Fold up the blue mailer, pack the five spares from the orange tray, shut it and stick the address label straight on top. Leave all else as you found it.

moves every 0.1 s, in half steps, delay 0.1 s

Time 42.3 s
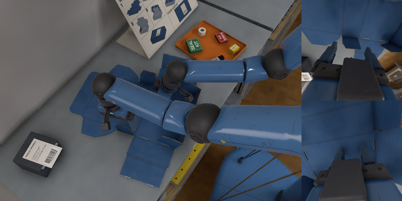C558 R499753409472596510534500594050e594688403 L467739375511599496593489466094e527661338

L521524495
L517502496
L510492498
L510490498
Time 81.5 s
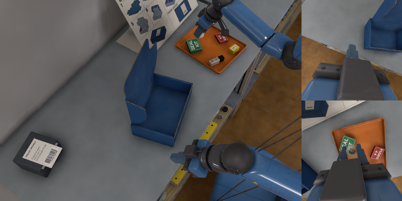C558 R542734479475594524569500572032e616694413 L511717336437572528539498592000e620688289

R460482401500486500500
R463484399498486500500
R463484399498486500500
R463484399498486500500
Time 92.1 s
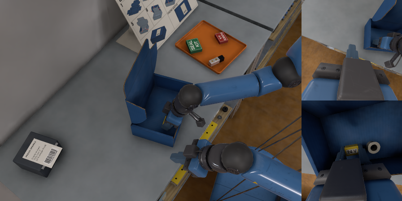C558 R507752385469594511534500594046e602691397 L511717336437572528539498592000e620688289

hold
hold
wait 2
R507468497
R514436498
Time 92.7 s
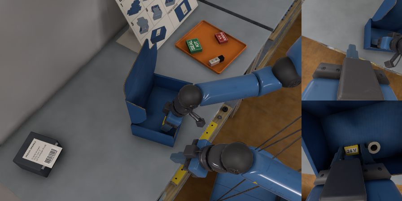C558 R507750385469594511534500594052e603692397 L511717336437572528539498592000e620688289

R524420514500492500500
R531420535500482500500
R546444559500476500500
R559472576500474500488
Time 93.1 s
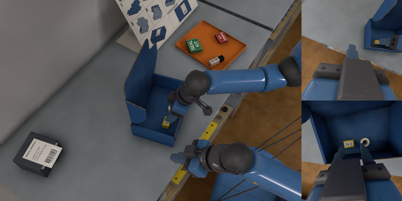C558 R512735390468594508525501597052e611694400 L511717336437572528539498592000e620688289

R564490584500474500500
R566498587500474500500
R566502585502476500500
R564504583502478500500
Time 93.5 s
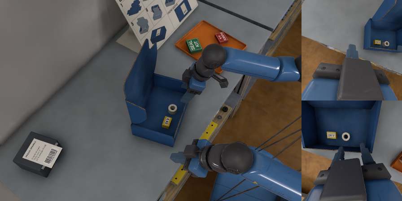C558 R527733409467594501505501600050e626695403 L511717336437572528539498592000e620688289

R564502584500478500500
R566500585500478500500
R566500585502478500500
R566500585502478500500
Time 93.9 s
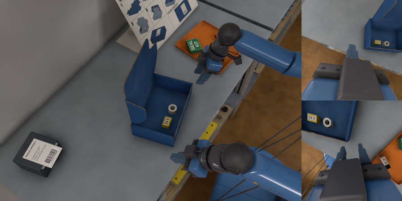C558 R541733428466594495488501599040e634695400 L511717336437572528539498592000e620688289

R566498585502478498500
R564496586502478498500
R564498586502476500500
R562504584500476500500
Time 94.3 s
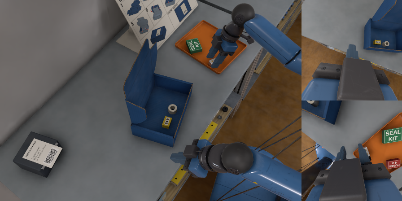C558 R556732447467594490470500595040e631695399 L511717336437572528539498592000e620688289

R548522570500476498500
R532534553502476498500
R518524529502486498500
R505508509500496498500
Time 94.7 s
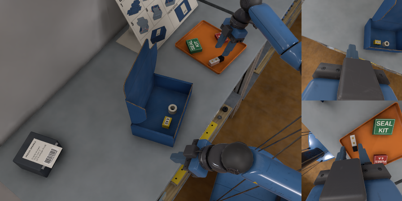C558 R566737460469594484454500589040e627695404 L511717336437572528539498592000e620688289

hold
hold
R490528497
R481558493500502500500
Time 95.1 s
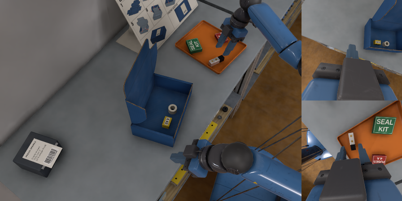C558 R565738461470594484453500588040e627695404 L511717336437572528539498592000e620688289

R481560491
R485546492502502500500
R491532493
R495520495
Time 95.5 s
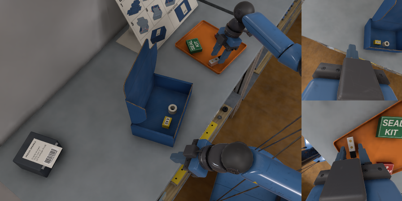C558 R561751459470594485454500589040e627695404 L511717336437573528539498592000e620688289

hold
hold
R500500502500500500473
hold
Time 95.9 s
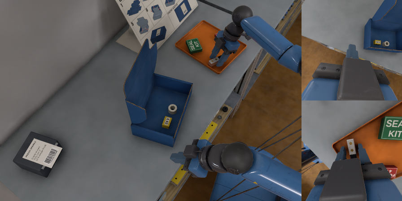C558 R561752459470594485454500589040e627695404 L511717336437572528539498592000e620688289

hold
hold
hold
hold
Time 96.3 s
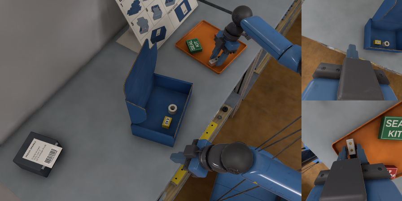C558 R561752459470594485454500589020e627695404 L511717336437572528539498592000e620688289

hold
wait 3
R502474500
R500448498500504500500
R486430486498514500500
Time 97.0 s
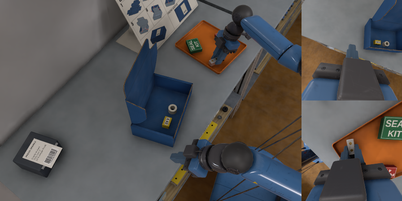C558 R561748459470594485455500589020e627695404 L511717336437572528539498592000e620688289

R468426469498524500500
R451438452498528500500
R438454440498530500500
R431468433498530500500
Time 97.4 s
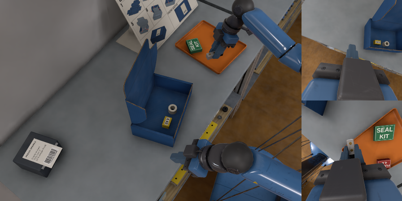C558 R553734451468594490472500596020e628695402 L511717336437572528539498592000e620688289

R430476431498530502500
R430484431498528502500
R430488431498526500500
R428492428498526500500
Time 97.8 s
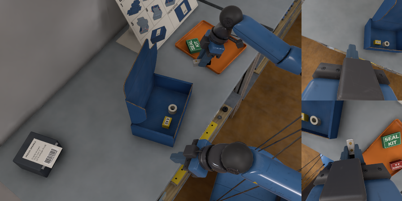C558 R537729435467594497494501600020e625695404 L511717336437572528539498592000e620688289

R428496428498526502500
R430500429500524502500
R430508429500524500500
R437522438500524500500
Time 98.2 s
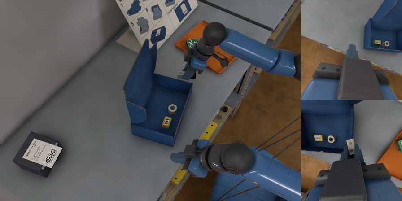C558 R521729419467594504514501599020e615694404 L511717336437572528539498592000e620688289

R447540450502524500500
R477564480502520500500
R503578509502514502500
R514570516500510502500 L502498500
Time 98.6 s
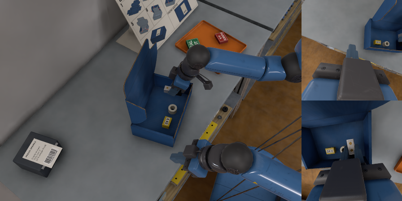C558 R512740411468594510530500595020e612694403 L510717336437573528539498592000e620688289

R510554512
R505540507500502500500
R502528502502500500512
R500514500
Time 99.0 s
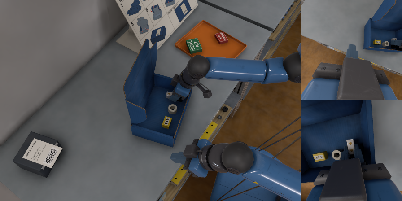C558 R514751413468594511534500594020e613694403 L511717336437572528539498592000e620688289

R500504500500500500500
hold
hold
hold
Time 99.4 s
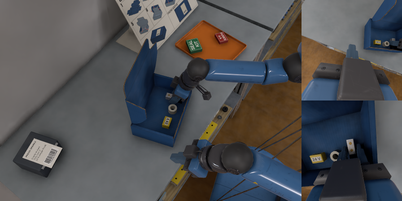C558 R514753413468594512534500594032e613694403 L511717336437572528539498592000e620688289

hold
hold
R509468495
R517436496
R524426516500492500500
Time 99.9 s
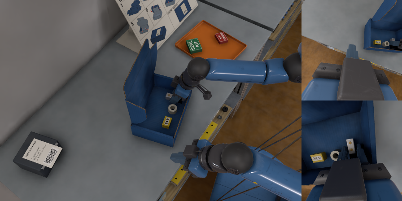C558 R515748412468594512534500594032e615694403 L511717336437573528539498592000e620688289

R531432539500484500500
R544458559500480498500
R555486575500478498540
R560500582500478500540
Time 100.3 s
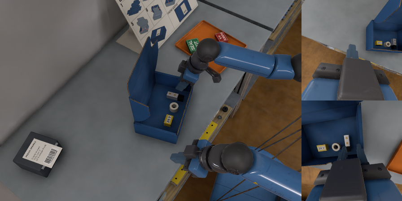C558 R523736422467594508522500598032e622695404 L511717336437572528539498592000e620688289

R560504582500480500540
R561506580500482500540
R561506580500482500540
R559502580502482498536
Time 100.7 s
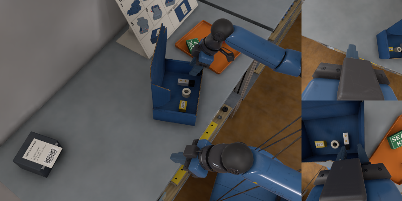C558 R537737440465594501506501600051e627695403 L511717336437572528539498592000e620688289

R559500582502482498500
R559496582500482500500
R560494582500482500500
R560490584502482498500
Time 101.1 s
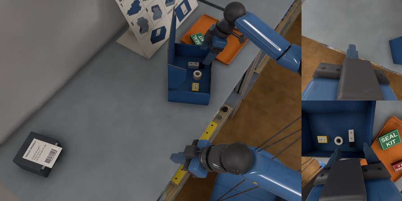C558 R550737458465594496492501600071e625695405 L511717336437572528539498592000e620688289

R559488582502482498500
R559488582502482498500
R559488582502482498500
R557490581502480500500
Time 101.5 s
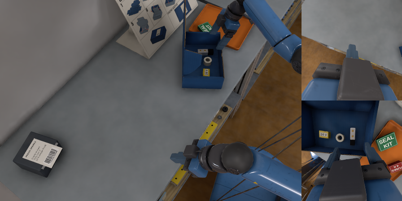C558 R564734477467594492477500597080e621694415 L511717336437572528539498592000e620688289

R553496579502478500500
R543514565500478498500
R527530549500478498500
R513522524
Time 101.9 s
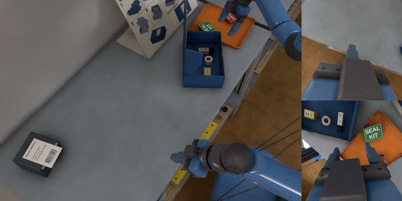C558 R575737494468594485459500591080e619691427 L511717336437572528539498592000e620688289

R503506507
hold
hold
hold
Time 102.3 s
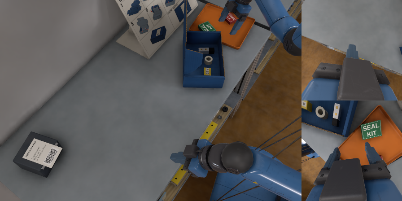C558 R575738495469594485458500591080e619691428 L511717336437572528539498592000e620688289

hold
R501500490501514496487
R505500481499528494500
R510500471499532492500
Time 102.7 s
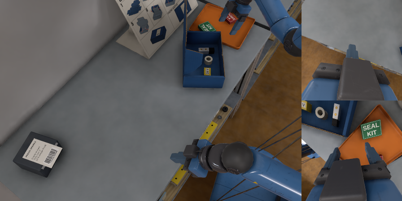C558 R575738493470595488465501594080e620692425 L511717336437573528539498592000e620688289

R513498466499534492500
R512498459499534492500
R512500459497534491500
R514502460497534491500
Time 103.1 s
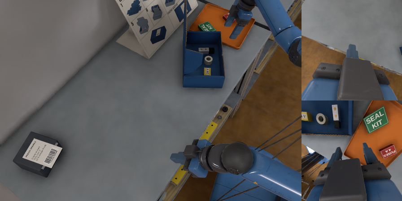C558 R578737485474596495491503600067e623694414 L511717336437572528539498592000e620688289

R514500460499532492500
R512500457499532492500
R515500456497534491500
R515500456497534491500
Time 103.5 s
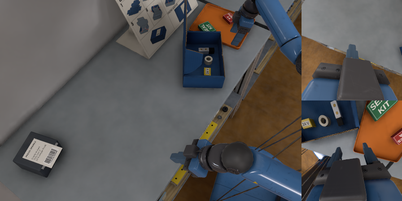C558 R581738476479598500517504598067e628695404 L511717336437572528539498592000e620688289

R514500458499532492500
R514500458499532492500
R514500458497534491500
R514500460497534491500
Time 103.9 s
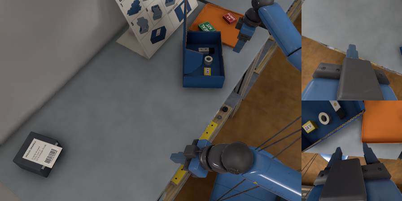C558 R584738466486599504543503590067e632695395 L511717336437572528539498592000e620688289

R514500464497532491500
R511500469499532492500
R508500475499532494500
R504500486499520496500
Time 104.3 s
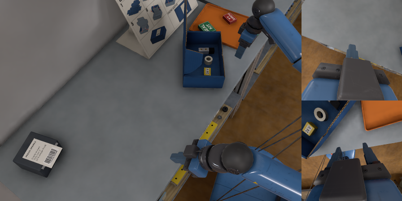C558 R587738459494600505564500576067e636694391 L511717336437572528539498592000e620688289

R503500496
hold
hold
R502470502503486509500
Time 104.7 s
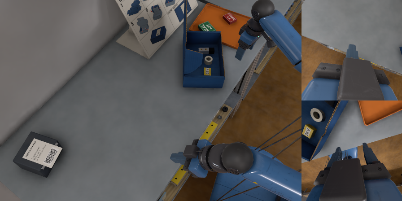C558 R588738458495600505569500573067e636694391 L511717336437572528539498592000e620688289

R501446506506474515469
R485456520508472517500
R464478535508470517500
R450494547508470517500
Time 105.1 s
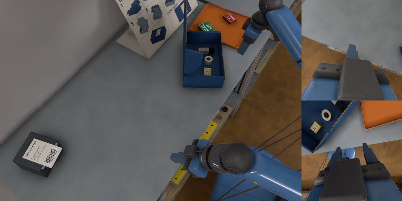C558 R584729462481598508552503586053e634694392 L511717335437572528539498592000e620688289

R443502554507472519500
R441502554509472520500
R444502552509470520500
R444502552507470519500
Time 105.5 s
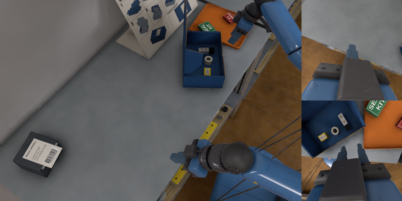C558 R573729472468594508533504594036e629695402 L511717336437573528539498592000e620688289

R444500552507472519500
R444500552509472518500
R446502551509474518500
R467502531504484511500
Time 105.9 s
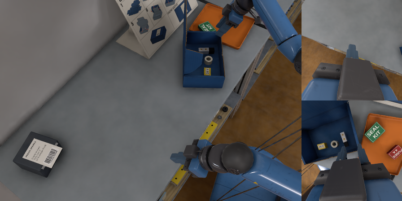C558 R560730484453588504511501599036e623694413 L511717336437572528539498592000e620688289

R491500509501494504500
hold
hold
hold
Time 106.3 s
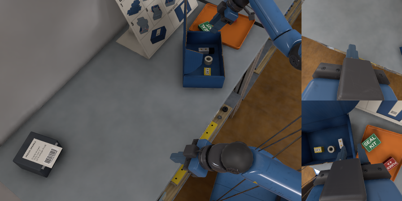C558 R557730487450587503506500600036e622694415 L511717336437572528539498592000e620688289

hold
R490522502
R481544505
R477552505
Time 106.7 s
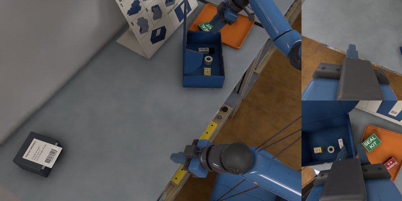C558 R556733487450587503506500600036e621694415 L511717336437572528539498592000e620688289

R479548503
R486538500
R490528500
R492524501
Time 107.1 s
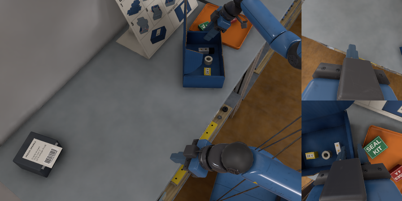C558 R552743487450587503506500600036e620694416 L511717336437572528539498592000e620688289

R492524501500500500473
R494516501
R494508499
hold
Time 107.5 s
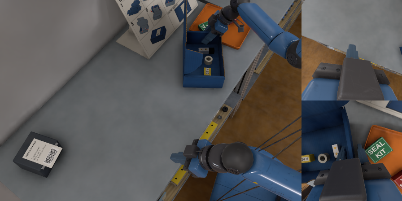C558 R550748488450587503506500600024e620694417 L511717336437572528539498592000e620688289

R500500500
hold
hold
R494500489500502500500
R488500474500504500500
